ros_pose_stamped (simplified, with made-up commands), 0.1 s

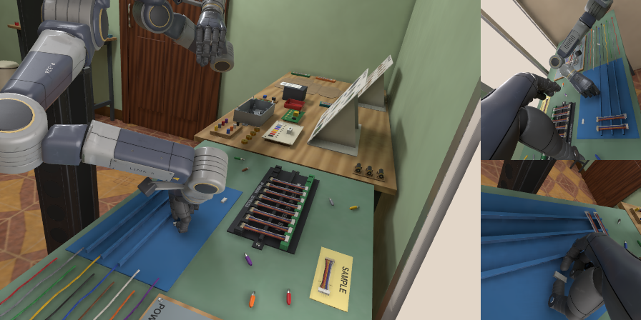R 328 -275 2, -1 2 -100, -52 85 3, 6, tips 18 31 106, 18 62 107, 6 43 74, -10 40 66, -22 39 60. L 289 26 318, 5 -25 -97, -18 95 -26, 96, tips 15 12 123, 21 -106 124, 4 -106 125, -13 -107 122, -28 -104 102. Base. Camera 494 -889 490, -7 90 -44, 98 13 12
right_pose: {position: {x: 0.3283, y: -0.2749, z: 0.0017}, orientation: {x: 0.270, y: -0.963, z: -0.014, w: 0.003}}
right_gripper: {position: 0.0064}
right_thumb: {thumb_x: 0.0178, thumb_y: 0.0314, thumb_z: 0.1063}
right_index: {index_x: 0.0183, index_y: 0.0623, index_z: 0.1068}
right_middle: {middle_x: 0.0064, middle_y: 0.0434, middle_z: 0.0739}
right_ring: {ring_x: -0.0100, ring_y: 0.0401, ring_z: 0.0663}
right_little: {little_x: -0.0216, little_y: 0.0393, little_z: 0.0598}
left_pose: {position: {x: 0.2888, y: 0.0255, z: 0.3182}, orientation: {x: -0.092, y: 0.987, z: -0.129, w: 0.011}}
left_gripper: {position: 0.0960}
left_thumb: {thumb_x: 0.0151, thumb_y: 0.0120, thumb_z: 0.1231}
left_index: {index_x: 0.0211, index_y: -0.1057, index_z: 0.1242}
left_middle: {middle_x: 0.0040, middle_y: -0.1062, middle_z: 0.1253}
left_ring: {ring_x: -0.0125, ring_y: -0.1069, ring_z: 0.1215}
left_little: {little_x: -0.0281, little_y: -0.1044, little_z: 0.1022}
base: {forward: 0.0000, left: 0.0000, turn_left: 0.000}

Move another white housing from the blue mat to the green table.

right_pose: {position: {x: 0.3287, y: -0.2754, z: -0.0016}, orientation: {x: 0.271, y: -0.963, z: -0.011, w: 0.003}}
right_gripper: {position: 0.0066}
right_thumb: {thumb_x: 0.0176, thumb_y: 0.0318, thumb_z: 0.1058}
right_index: {index_x: 0.0173, index_y: 0.0623, index_z: 0.1078}
right_middle: {middle_x: 0.0064, middle_y: 0.0434, middle_z: 0.0740}
right_little: {little_x: -0.0214, little_y: 0.0394, little_z: 0.0599}
left_pose: {position: {x: 0.2889, y: 0.0254, z: 0.3181}, orientation: {x: -0.092, y: 0.987, z: -0.129, w: 0.011}}
base: {forward: -0.0001, left: 0.0000, turn_left: 0.000}
